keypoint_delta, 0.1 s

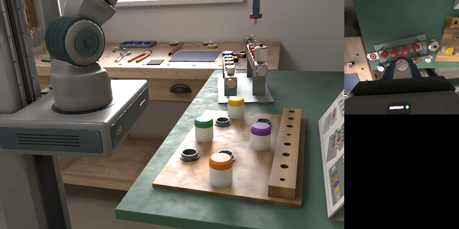R 264 141 1229, 0 100 0, -23 0 -97, 37. Base. Camera 397, -2 36 93, 100 6 0

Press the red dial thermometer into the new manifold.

R509508565497500491504500509 B500500500
